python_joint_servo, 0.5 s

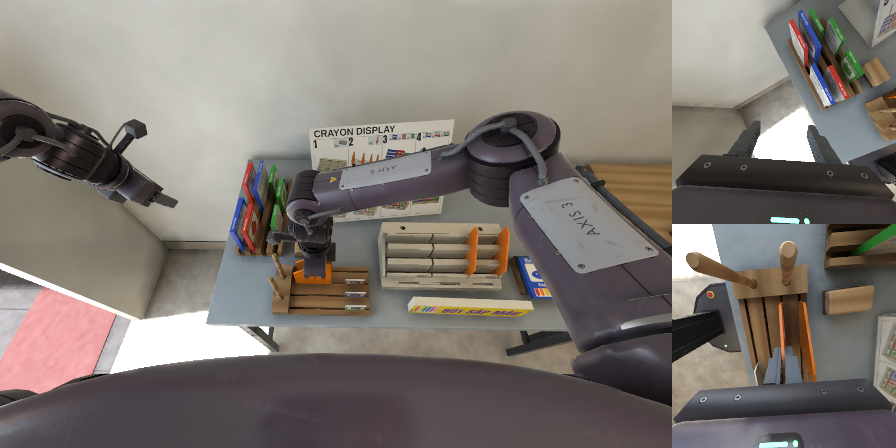R joints 84 1 -115 84 -64 -4 85, 405 49 119, -1 1 -100, 100 -1 -1, 3. L joints 100 80 -105 107 -65 -10 81, 512 398 290, 38 0 -93, -53 -82 -22, 66. Torso joints 871. Base. Head 0 57. Camera 127 4 768, 54 0 -84, 0 -100 0
right.servo_j([1.458, 0.010, -2.011, 1.463, -1.113, -0.063, 1.476])
right.gripper.move(0.003)
left.servo_j([1.753, 1.392, -1.827, 1.868, -1.138, -0.174, 1.406])
left.gripper.move(0.066)
torso.move(0.871)
base.move(0.000, 0.000, 0.000)
head.move(0.001, 0.999)

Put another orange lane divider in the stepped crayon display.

right.servo_j([1.654, 0.205, -1.951, 1.708, -1.195, 0.036, 1.269])
right.gripper.move(0.000)
left.servo_j([1.753, 1.389, -1.827, 1.869, -1.139, -0.175, 1.409])
